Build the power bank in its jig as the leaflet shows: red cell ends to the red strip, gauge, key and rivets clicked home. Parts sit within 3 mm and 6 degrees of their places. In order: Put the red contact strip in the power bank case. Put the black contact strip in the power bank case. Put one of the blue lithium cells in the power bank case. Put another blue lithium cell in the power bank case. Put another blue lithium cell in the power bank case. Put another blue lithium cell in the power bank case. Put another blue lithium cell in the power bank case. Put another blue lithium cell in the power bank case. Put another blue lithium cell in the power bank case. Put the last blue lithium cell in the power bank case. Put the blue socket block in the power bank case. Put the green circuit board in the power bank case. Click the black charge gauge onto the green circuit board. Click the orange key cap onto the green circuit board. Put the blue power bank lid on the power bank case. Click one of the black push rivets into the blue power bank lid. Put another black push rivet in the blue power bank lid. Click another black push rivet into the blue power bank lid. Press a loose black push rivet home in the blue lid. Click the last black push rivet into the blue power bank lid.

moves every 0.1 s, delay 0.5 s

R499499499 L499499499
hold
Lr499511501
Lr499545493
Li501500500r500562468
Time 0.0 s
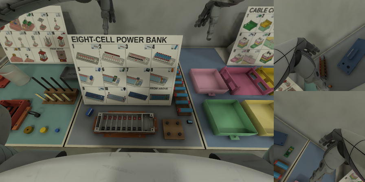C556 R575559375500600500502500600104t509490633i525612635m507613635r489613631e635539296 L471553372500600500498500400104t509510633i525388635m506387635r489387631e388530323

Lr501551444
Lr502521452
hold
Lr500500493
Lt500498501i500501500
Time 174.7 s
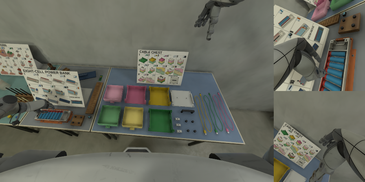C555 R575559375500600500502500600104t509490633i525612635m507613635r489613631e636540296 L336679332488599511429500429012t515470634i517429635m507454579r489457571e354595237

L467500509502454498500
L468502508502454498500
L469503507502455499500
L471505506502458499500
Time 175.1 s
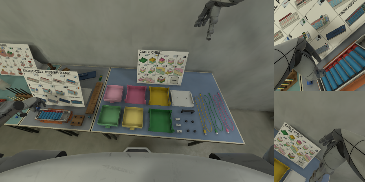C555 R575559375500600500502500600104t509490633i525612635m507613635r489613631e636540296 L322678336490600499493499400013t515470634i517429635m507453580r489457571e354595235

L474506506502461500500
L481509504501470500500
L488510503501480501500
L495506501500490502500
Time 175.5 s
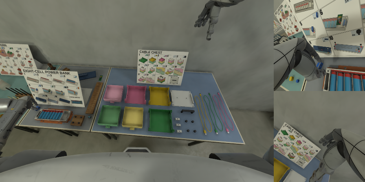C555 R575559375500600500502500600104t509490633i525612635m507613635r489613631e636540296 L308679340498600497557499418013t515470634i517429635m507453580r489457572e363609242

hold
L501499498
hold
L501500499500500500500
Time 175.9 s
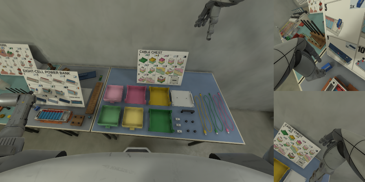C556 R575559375500600500502500600104t509490633i525612635m507613635r489613631e636540296 L297682342502600500590498456013t515470634i517429635m507453580r489457572e371616259

L501506500
L500512500
L500514499
L501513498
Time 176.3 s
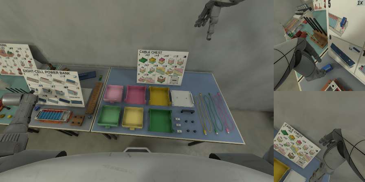C555 R575559375500600500502500600104t509490633i525612635m507613635r489613631e636539296 L297683343500600500592500461013t515470634i517429635m507453580r489457572e373616263

L501510499
L501507499
L501503499
L501501498500500501500
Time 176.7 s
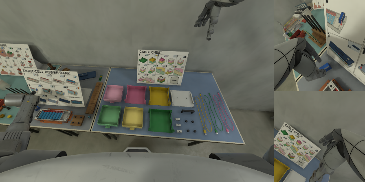C555 R575559375500600500502500600104t509490633i525612635m507613635r489613631e636540296 L296687343501600500592499461013t515470634i517429635m507453580r489457572e374616265

L501499499
hold
Lt500499500i500502500
L501498499t501496500i500505500
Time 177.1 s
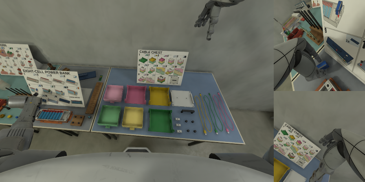C555 R575559375500600500502500600104t509490633i525612635m507613635r489613631e636540296 L296691343501600500592499461013t515470634i517429635m507453580r489457572e375616268

hold
Lt500497500i500505500
Lt500497500i500505500
Lt500497500i500505500
Lt500501500i500502499
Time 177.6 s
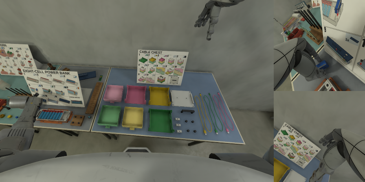C555 R575559375500600500502500600104t509490633i525612635m507613635r489613631e636540296 L296692343500600500592500461012t515469634i517429635m507453580r489457572e375617268

Lt500494498i501507497m500500499r500500499
Lt501487496i502513495m500500496r500500497
Lt502482494i503515494
Lt501483495m500500497r500500497
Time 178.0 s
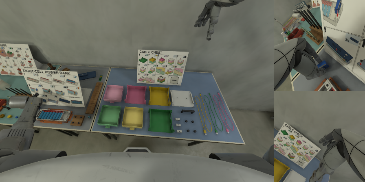C555 R575559375500600500502500600104t509490633i525612635m507613635r489613631e636540296 L296692343500600500592500461005t516465634i517435636m507453580r489457572e375617268

Lt501484495m500500497r500500497
Lt501484495m500500497r500500497
Lt502484495i502515495m500500497r500499497
Lt502484495m500500497r500499497
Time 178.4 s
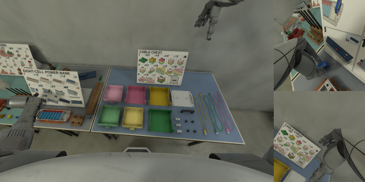C555 R575559375500600500502500600104t509490633i525612635m507613635r489613631e636540296 L296692343500600500592500461004t516465634i517437635m507452579r489457570e375617268

L501497499t502484495m500500497r500499497
L501492499t502485495m500500497r500499497
L501485499t502484495m500500497
L506479498t502484495m500499497r500499498
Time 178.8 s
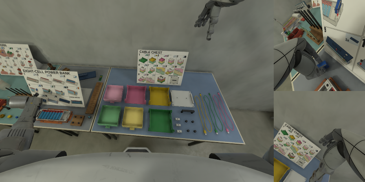C555 R575559375500600500502500600104t509490633i525612635m507613635r489613631e636540296 L296692343500600500592500461003t516464634i518438635m507452574r489457566e375617268

L514476496500499500500
L531478491500496500500
L548482488500494499500
L558488485500492499500
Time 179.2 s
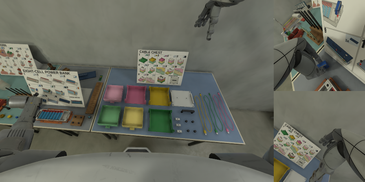C555 R575559375500600500502500600104t509490633i525612635m507613635r489613631e636540296 L296691343500600500592500461003t516464634i518437635m507452571r489455562e375617267

L562492484500491500500e524523475
L564497485499492499500e526522479
L563500485499492499500e530522485
L562502485499492499500e533521489
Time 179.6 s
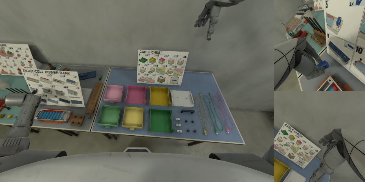C555 R575559375500600500502500600104t509490633i525612635m507613635r489613631e636540296 L303682341499600500593501464003t516464634i518437635m507451568r489454560e375620257

L561503485499492499500e534519491
L557505486499492499500e533516494
L551507488499493499500
L537509491499495499500
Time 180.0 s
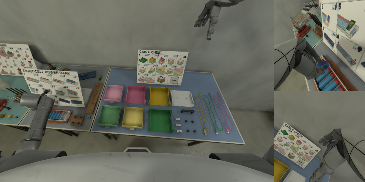C555 R575559375500600500502500600104t509490633i525612635m507613635r489613631e636540296 L325678336499600501596501474003t516464634i518437635m507451568r489454560e385630244

L524511494499497499500
L512508497
hold
hold
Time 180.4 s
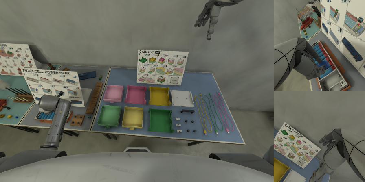C555 R575559375500600500502500600104t509490633i525612635m507613635r489613631e635539296 L351678329499600501599501486003t516464634i518437635m507451568r489454560e399638238

hold
hold
hold
hold
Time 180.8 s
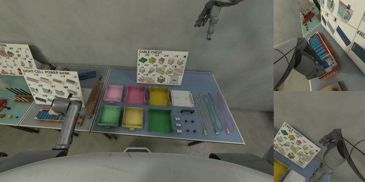C555 R575559375500600500502500600104t509490633i525612635m507613635r489613631e635540296 L365683326500600500600500492003t516464634i518437635m507451568r489454560e407642237

L499500499
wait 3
L500500500496498503500
L501502501492496506500
L501504501492496506500
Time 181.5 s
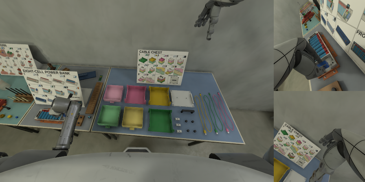C555 R575559375500600500502500600104t509490633i525612635m507613635r489613631e635540296 L365683326500600500600500492003t516464634i518437635m507451568r489454560e407642237

L501505501493497505500
L500505501
L500504502
L500504501500500500500
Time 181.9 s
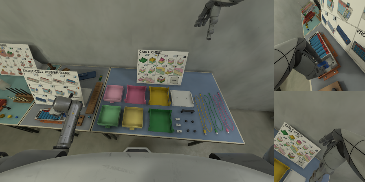C555 R575559375500600500502500600104t509490633i525612635m507613635r489613631e635540296 L365683326497600496600503494003t516464634i518437635m507451568r489454560e407642238

L500504500
L500504499502500500500
L500503498505501500500
L500502498506501500500t504484495r500499500
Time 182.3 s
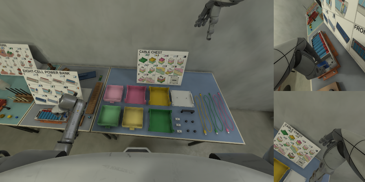C555 R575559375500600500502500600104t509490633i525612635m507613635r489613631e635539296 L365685326491599487600508497003t516464634i518437635m507451568r489454560e408642244

L500501498505500499500t504484495
L500502497505500499500t504484495
L500502497505500500500t505485495
L500502498505501500500t505485495e498500492
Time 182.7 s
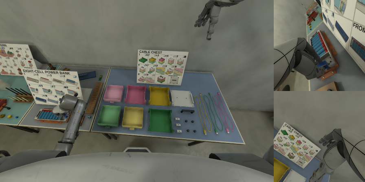C555 R575559375500600500502500600104t509490633i525612635m507613635r489613631e635540296 L365687326491599489600508497003t516464634i518437635m507451568r489454560e409642244

L501502498t505485495
L500502498502500499500t505485495
L500502499501500497500t505485495
L499502499500500496500t505485495
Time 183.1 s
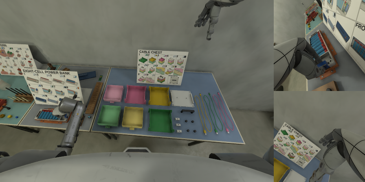C555 R575559375500600500502500600104t509490633i525612635m507613635r489613631e635540296 L365688326492600497600508497003t516464634i518437635m507451568r489453560e409642240

L498502500500500496500t505485495
L498502500500500496500t505485495
L498502499500500496500t505485495
L497501499t505485495
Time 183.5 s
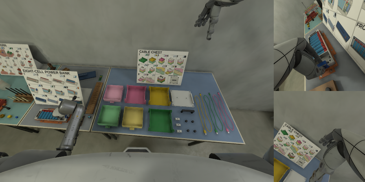C555 R575559375500600500502500600104t509490633i525612635m507613635r489613631e635539296 L366689326493600501600507497003t516464634i518437635m507451568r489453560e409642237

L497500500t505485495
Lt505485495
L499499499t505485495
Lt505485495
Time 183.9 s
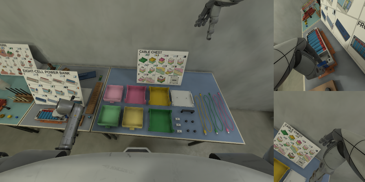C555 R575559375500600500502500600104t509490633i525612635m507613635r489613631e635539296 L365690326499600501600501497003t516463634i518437635m507451568r489453560e409642237

Lt505485495
Lt504488497i501511496
Lt501496499i500504499
Lt500501500i500499500
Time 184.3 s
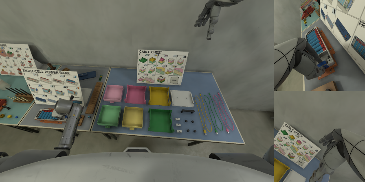C555 R575559375500600500502500600104t509490633i525612635m507613635r489613631e635539296 L365691326501600501600499497003t516464634i518437635m507451568r489453560e408642238

hold
Li500499500
Lt500500499
Lt500503500i500497500
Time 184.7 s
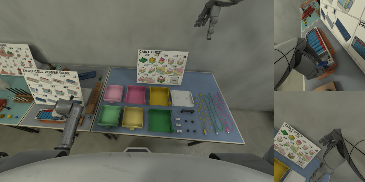C555 R575559375500600500502500600104t509490633i525612635m507613635r489613631e635539296 L365691326501600501600499497004t516464634i517437635m507451568r489453560e408642237

Lt499504500i500496500
Lt500502500m500500501r500501501
Lm500502504r500502505
L500498499i499499500m500503506r500501506
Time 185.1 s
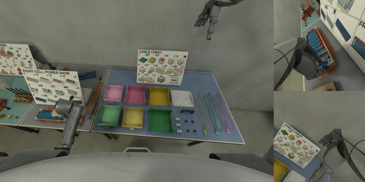C555 R575559375500600500502500600104t509490633i525612635m507613635r489613631e635539296 L365690326501600501600499497006t516466634i518435636m507451568r489453560e408642237

L500492499t500500501m500500506r500501506
L500484499500501500500m500500504r500501505
L501475496500505500500r500501504
L502472492500511500500m500500502r500501503e487494485
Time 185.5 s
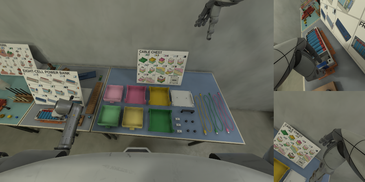C555 R575559375500600500502500600104t509490633i525612635m507613635r489613631e635539296 L365691326501600501600499497011t515469634i518431636m507451568r489454561e408642237

L504479486499521500500m500500502e480490470
L506489481499529500500m500500502e477486457
L506495479500532500500m500500502e475481451
L506496479501533499500m499500502
